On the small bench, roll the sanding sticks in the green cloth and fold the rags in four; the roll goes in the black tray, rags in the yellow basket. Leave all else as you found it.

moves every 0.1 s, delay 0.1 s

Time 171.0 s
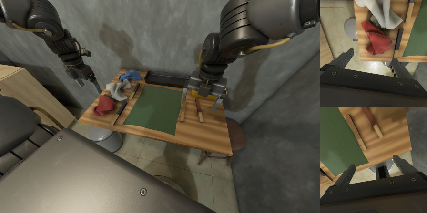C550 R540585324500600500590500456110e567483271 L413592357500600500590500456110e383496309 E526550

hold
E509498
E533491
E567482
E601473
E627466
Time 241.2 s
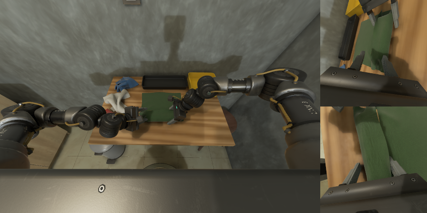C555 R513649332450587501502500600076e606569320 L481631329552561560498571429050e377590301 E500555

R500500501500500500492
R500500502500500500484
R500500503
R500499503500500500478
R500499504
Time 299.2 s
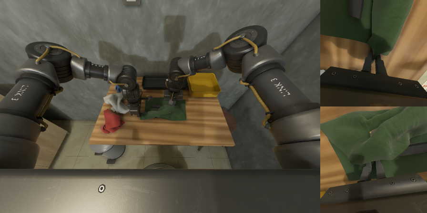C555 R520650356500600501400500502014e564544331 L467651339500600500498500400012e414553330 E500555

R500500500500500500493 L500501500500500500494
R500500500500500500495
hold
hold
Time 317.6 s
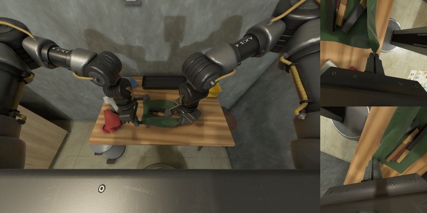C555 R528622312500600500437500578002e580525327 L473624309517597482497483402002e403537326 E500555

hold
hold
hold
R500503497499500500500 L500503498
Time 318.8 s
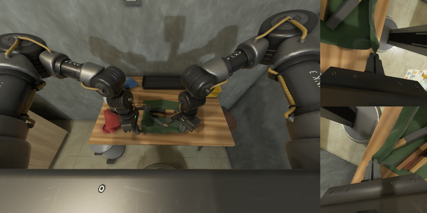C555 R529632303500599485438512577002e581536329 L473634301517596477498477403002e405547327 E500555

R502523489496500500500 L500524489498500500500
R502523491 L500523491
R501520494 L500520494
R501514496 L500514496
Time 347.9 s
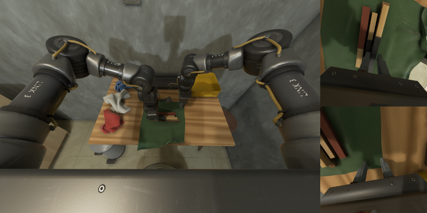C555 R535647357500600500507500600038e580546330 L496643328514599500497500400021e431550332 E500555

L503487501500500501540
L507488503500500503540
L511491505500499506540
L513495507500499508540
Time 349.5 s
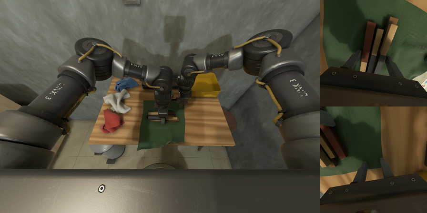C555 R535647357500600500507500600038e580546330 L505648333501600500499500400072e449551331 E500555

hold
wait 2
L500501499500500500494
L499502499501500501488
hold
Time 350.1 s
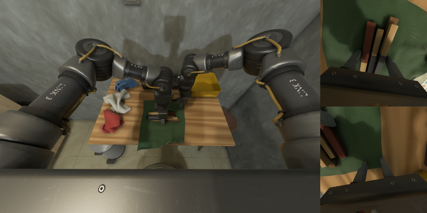C555 R535647357500600500507500600038e580546330 L505648333501600500499500400059e450552331 E500555

L500500500
hold
L500500500500500500494
hold
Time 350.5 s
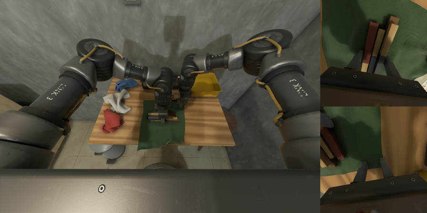C555 R535647357500600500507500600038e580546330 L505648333500600501499501400055e450552331 E500555

hold
L500500500
L500500500500500500495
hold
hold
hold
L500500500500500500506
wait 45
L500500500500500500511
hold
hold
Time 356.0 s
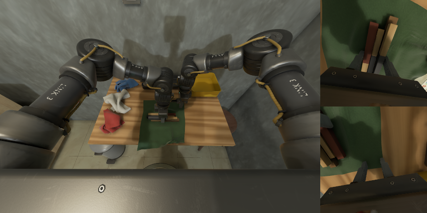C555 R535647357500600500507500600038e580546330 L505648333500600501498501400054e450552331 E500555

hold
hold
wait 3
L500499500
L500497500
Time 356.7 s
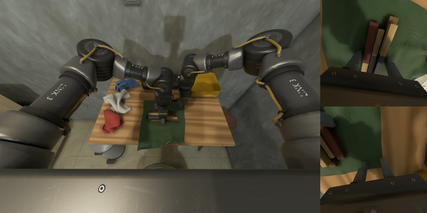C555 R535647357500600500507500600038e580546330 L505648333500600501499501400065e450552331 E500555

L500494500
L499491499e499491500
L499490499e499489501
L500490500
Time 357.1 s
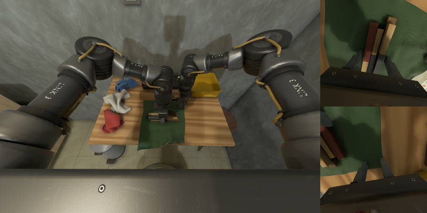C555 R535648357500600500507500600038e580546330 L504646333500600501499501400065e450550331 E500555

L500492500
L500494500
L500497501
hold
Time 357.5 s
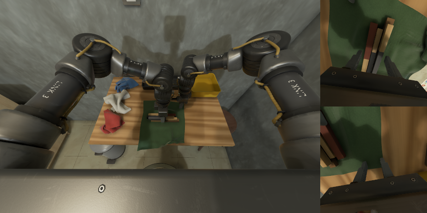C555 R535649357500600500507500600038e580547330 L504644333500600501499501400065e450548331 E500555

L500499503
L500499505
L500500507
L500500508
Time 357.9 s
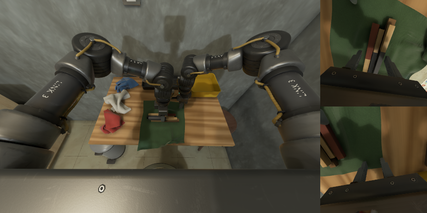C555 R535648357500600500507500600038e580547330 L504644334500600501499501400065e450548331 E500555

L500500507
L500500507
L500500505
L500500503
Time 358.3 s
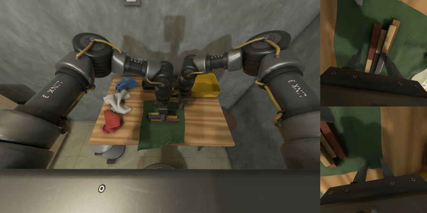C555 R535648357500600500507500600038e580547330 L505644337500600501499501400065e450548331 E500555

L500497502
L499492502
L496485503500500500472
L491479506
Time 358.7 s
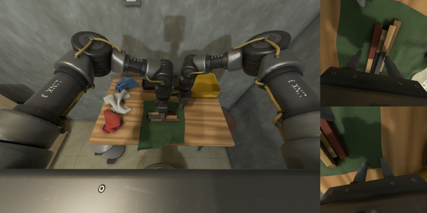C555 R535648357500600500507500600038e580547330 L504642338500600501499501400065e450547331 E500555

L484481513500501500500
L478490520500502500500
L472499525
L471502527500502500500
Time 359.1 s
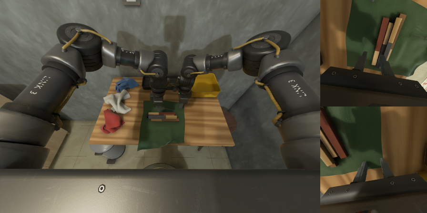C555 R535648357500600500507500600038e580547330 L498636344500600500497500400037e444542332 E500555

L471502528500502500500
L471502527500502500500e483497500
L473505525e485500500
L474510524500502500500e489504500
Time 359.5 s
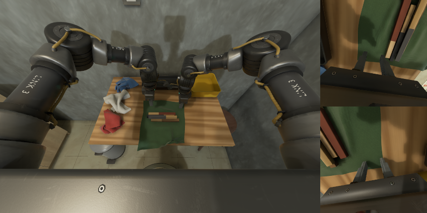C555 R535648357500600500507500600038e580547330 L486637355500600500495500400037e436542332 E500555

L480518518
L489524510
L497524503
L500518500
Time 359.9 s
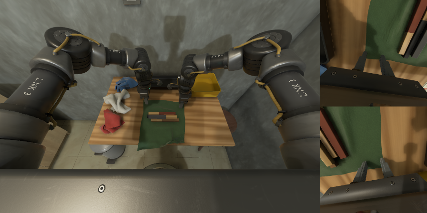C555 R535648357500600500507500600038e580546330 L480644361501600500493500400037e433545332 E500555

L501509500
L501504499
hold
hold
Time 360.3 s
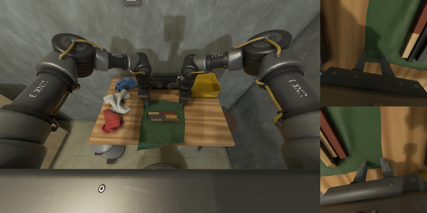C555 R535648357500600500507500600038e580546330 L480648361500600500493500400037e434549332 E500555

hold
R500503500 L500503500
R500506500 L500506501
R500507499 L500507500
R500505500 L500505500
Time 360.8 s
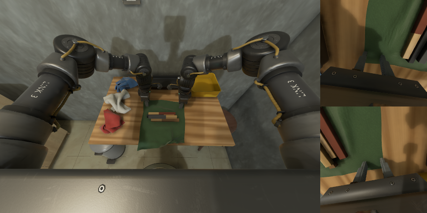C555 R535649357500600500507500600038e580547330 L480649361500600500493500400037e434550332 E500555

R500504500 L500504500
R500503500 L499503500
hold
R500503500
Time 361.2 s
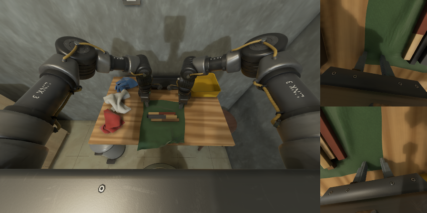C555 R535650357500600500507500600038e580548331 L480650361500600500493500400037e434551333 E500555

R500503500500500500493 L500502500500500500493
hold
R500503500500500500493 L500502500500500500493
hold
hold
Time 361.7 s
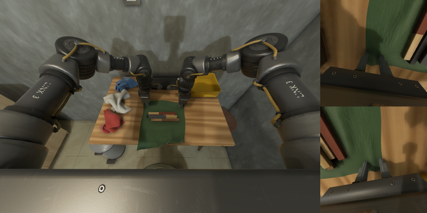C555 R535650357500600500507500600031e580548331 L480650361500600500493500400031e435551333 E500555

hold
hold
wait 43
R500503500500500500492 L499502500500500500492
hold
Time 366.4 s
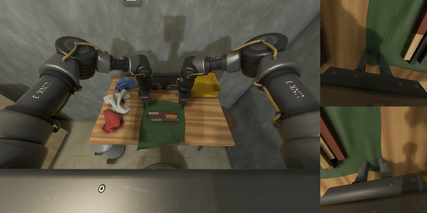C555 R535650357500600500507500600031e580548331 L480650361500600500493500400031e435551333 E500555

hold
hold
R500503500500500500492 L500502501500500500492
hold
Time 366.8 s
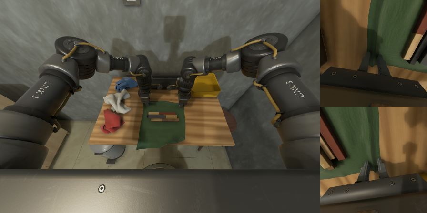C555 R535650357500600500507500600023e580548331 L480650361500600500493500400023e434551333 E500555

hold
hold
R500503500499500500494 L500502500500500500494
hold
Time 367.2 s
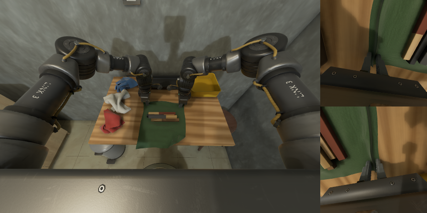C555 R535650357500600501507499600015e580548331 L480650361500600500493500400015e435551333 E500555

R501503500500500500497 L500502500500500500497
hold
R501503500500500500506 L500502500500500500507
hold
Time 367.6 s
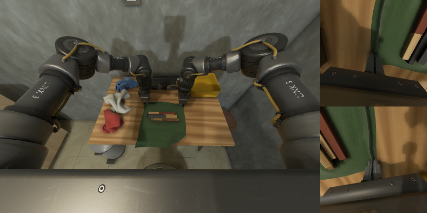C555 R535650357500600500507500600003e580548331 L480650361500600500493500400002e435551333 E500555

hold
L499502501500500500497
hold
hold
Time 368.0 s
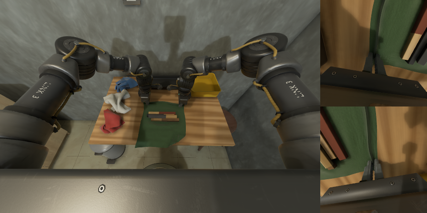C555 R535650357500600500507500600007e580548331 L480650361500600500493501400008e435551333 E500555

R500503500500500500495
hold
hold
hold
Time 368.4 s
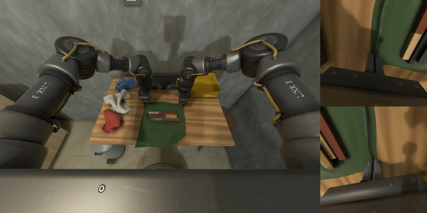C555 R535650357500600501507499600002e580548331 L480650361500600501493501400002e434551333 E500555

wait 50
R501502501 L500501501
R501500503 L500500502
R501498506 L500498505
R500497508 L500496508
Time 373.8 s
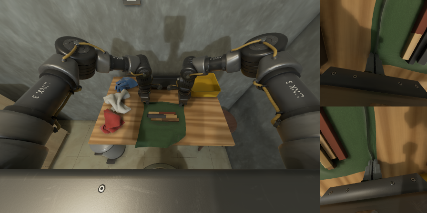C555 R535650357500600500507500600002e580548331 L480650362500600500493500400002e435551333 E500555

R500497510 L500496510
R500498511 L500498511
R501499513 L500500512
R500500513 L500500512
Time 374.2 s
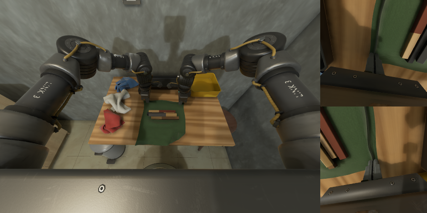C555 R535649361500600500507500600002e577548331 L480649366500600500493500400002e437551332 E500555

R500501512 L500500512
R500501512 L500500511
R500500512 L500500511
R500499512 L501500512
